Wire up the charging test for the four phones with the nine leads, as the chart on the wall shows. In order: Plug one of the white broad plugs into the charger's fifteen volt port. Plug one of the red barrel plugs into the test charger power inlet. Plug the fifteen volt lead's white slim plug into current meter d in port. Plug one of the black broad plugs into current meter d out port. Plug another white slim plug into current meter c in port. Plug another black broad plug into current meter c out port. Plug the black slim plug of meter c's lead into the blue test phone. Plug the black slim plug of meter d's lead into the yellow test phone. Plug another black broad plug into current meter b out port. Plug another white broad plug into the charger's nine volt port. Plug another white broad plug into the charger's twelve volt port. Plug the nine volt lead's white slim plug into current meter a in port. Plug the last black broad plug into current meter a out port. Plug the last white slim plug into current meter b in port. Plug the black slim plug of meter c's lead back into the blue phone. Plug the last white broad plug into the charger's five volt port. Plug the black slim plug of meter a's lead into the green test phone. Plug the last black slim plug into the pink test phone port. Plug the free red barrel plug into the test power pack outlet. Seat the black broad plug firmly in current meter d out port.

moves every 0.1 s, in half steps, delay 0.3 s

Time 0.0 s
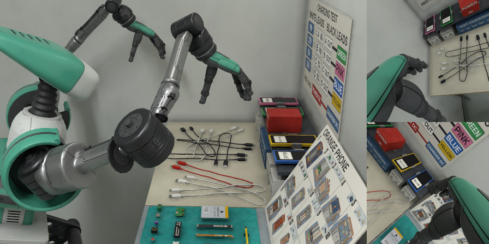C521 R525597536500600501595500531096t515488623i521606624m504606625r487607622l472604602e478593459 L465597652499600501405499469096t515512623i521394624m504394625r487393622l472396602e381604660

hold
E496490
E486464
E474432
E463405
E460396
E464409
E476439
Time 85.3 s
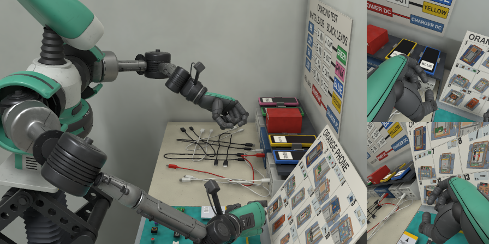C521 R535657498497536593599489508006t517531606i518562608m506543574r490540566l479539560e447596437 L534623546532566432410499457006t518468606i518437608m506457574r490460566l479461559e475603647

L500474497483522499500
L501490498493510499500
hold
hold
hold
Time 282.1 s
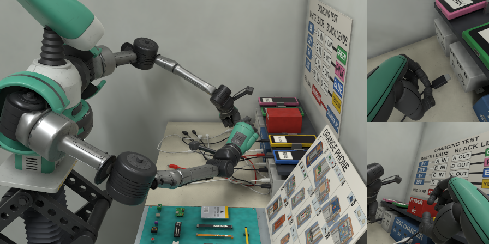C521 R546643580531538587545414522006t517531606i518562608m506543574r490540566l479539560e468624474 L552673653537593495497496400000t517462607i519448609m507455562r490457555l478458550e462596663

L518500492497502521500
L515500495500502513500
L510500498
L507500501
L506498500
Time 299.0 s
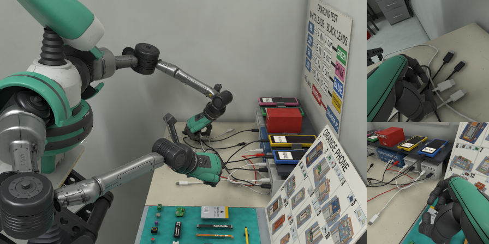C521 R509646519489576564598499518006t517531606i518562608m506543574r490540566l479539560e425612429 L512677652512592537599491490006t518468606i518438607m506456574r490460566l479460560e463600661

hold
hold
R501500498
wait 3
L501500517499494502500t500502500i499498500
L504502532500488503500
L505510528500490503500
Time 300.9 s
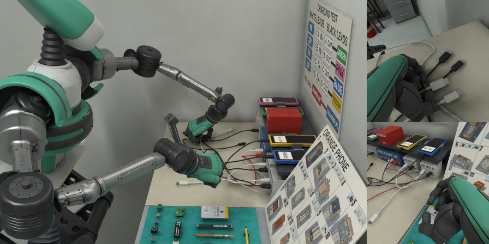C521 R510646518489576564598500518006t517531606i518562608m506543574r490540566l479539560e426612429 L512681655508593537600493496008t518470606i518436608m506456574r490460566l479460560e464602660

Lt500495500i501505500
hold
hold
Li500505500
Li500505500
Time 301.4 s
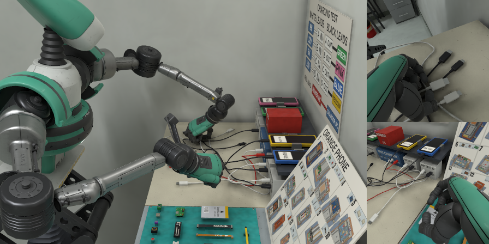C521 R510646518489576564598500518006t517531606i518562608m506543574r490540566l479539560e426612429 L512681655508593537600493496006t518468606i518438608m506456574r490460566l479460560e464603660

Lt500499498i500504498r500500499
Lt501489494i502511493m500500498r500500497l500500498
Lt502481489i504518488m500500497
Lt502479488i504519487m500500497r500500497l501500497
Lm500500497r500500497
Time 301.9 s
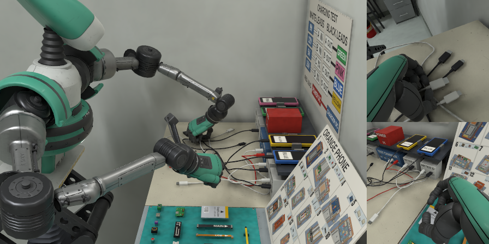C521 R510646518489576564598500518006t517531606i518562608m506543574r490540566l479539560e426612429 L512681655508593537600493496003t518467606i518441608m506457574r490460566l479460560e464603660

Lt503479487i505520486m500500497r500500497l501499498
Li504520486m500500497r500500497l500500498
Lm500500497r500500497l500500498
hold
Lm500500497r500499497l500499498
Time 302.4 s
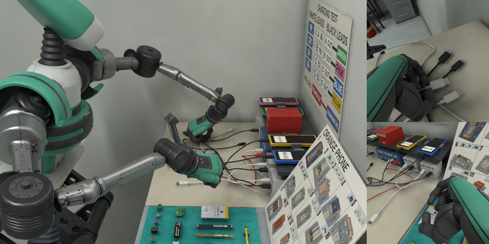C521 R510646518489576564598500518006t517531606i518562608m506543574r490540566l479539560e426612429 L512681655508593537600493496002t517466607i518441608m506456569r490460561l479460556e464603660

Lt502481488i504518487m500500499r500500499l500500499
Lt501489494i502510493m500500503r500500502l500500502
Lt500499499i500500498m500500506r500501506l500500503
Lt500502500i500496499m500500506l500501503
Lt500503500m500500505l500500502
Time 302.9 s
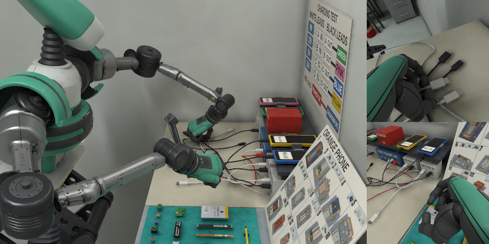C521 R510646518489576564598500518006t517531606i518562608m506543574r490540566l479539560e426612429 L512681655508593537600493496002t518466607i518441609m506456566r490460558l479460553e464603660

Li500496500m500500502r500500502l500500502
Lt500503500i499497500m500500502r500500502l500500502
hold
L500498497500498500500t500501500r500499501
L498498493500494500500t500498500i500501500l501500501
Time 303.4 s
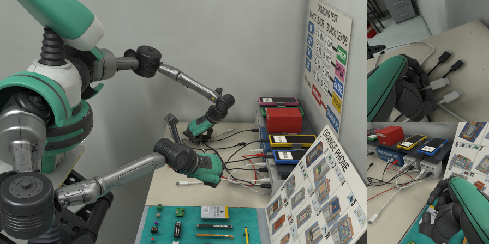C521 R510646518489576564598500518006t517531606i518562608m506543574r490540566l479539560e426612429 L512681655508593537600493496006t518468606i518437607m506457573r490460564l478460557e464603660

L499500492500492500500t500495499i500504499m500500498r500499498l501500499
Lt500499500i500501500m499500500r499500500l501500501
Lt500498500i500502500
Lt500496499i500504499m500500498r500500498l500500499
Lt501495498i501505498m501500497l500500497
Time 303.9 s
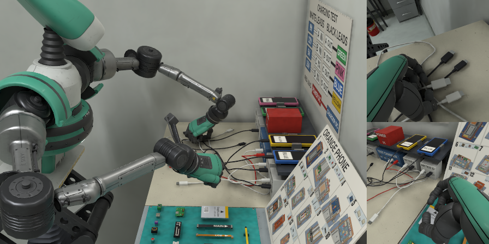C521 R510646518489576564598500518006t517531606i518562608m506543574r490540566l479539560e426612429 L512681653507593537600493499004t518467606i518438607m506457573r491459565l479460558e465603659

Lr500500497
Lt500493497i501507497m500500497r500500497l501500498
Lt501488494i502511494m500500497r500500497l500499498
Lt502485491i503514492m500500497l500499498
Lt502485491i503514492m500500497r500500497l500500498
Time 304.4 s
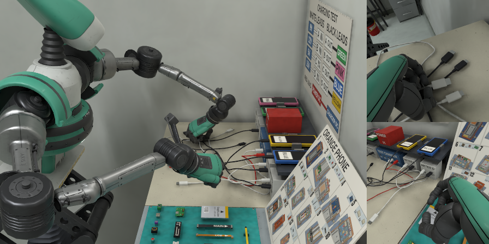C521 R510646518489576564598500518006t517531606i518562608m506543574r490540566l479539560e426612429 L512681653507593537600493500000t518462604i519442605m507457570r490460563l479460556e465603659

Lt502484490i503515491m500500497l500499498
Li503516491m500500497r500499497l500499498
Lt502483489i503517490m500499498l500499498
Lt502482489i503517489m500499498l500499498
Li503518488r499499499
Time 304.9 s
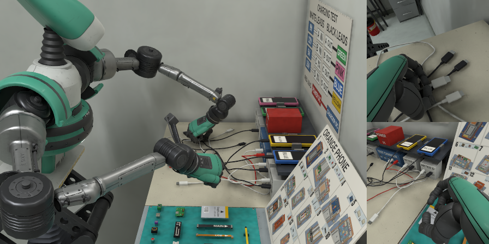C521 R510646518489576564598500518006t517531606i518562608m506543574r490540566l479539560e426612429 L512681653507593537600493500000t518460605i519444606m507457566r490460559l478459553e465603659

Lt502481488m500499499
hold
L499500502t503481487r500498499
L496494502
L494486500
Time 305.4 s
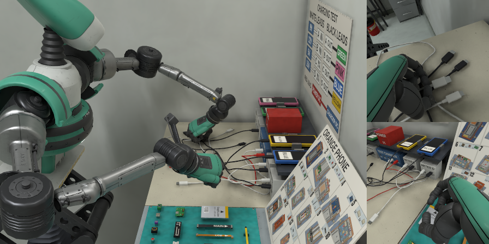C521 R510646518489576564598500518006t517531606i518562608m506543574r490540566l479539560e426612429 L512681653507593537600493500000t518459606i519445608m507455563r490458556l478458551e465603659

L494482500i504519487
L493480499
L494486500
Lt503480485
hold
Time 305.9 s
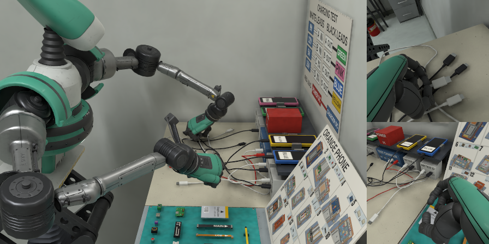C521 R510646518489576564598500518006t517531606i518562608m506543574r490540566l479539560e426612429 L511678654507593537600493499000t518460606i519445608m507455563r490457556l478458551e464602661

hold
R516506521504502498500 L503468497500504500500
R535514546510504498500 L506440492500512500500
R548522567514506496500 L521438481501532498500e504464498
R559524579517508496500 L536456470503552500500e520454483
R562526585518510494500 L545476462504564501500e528460474
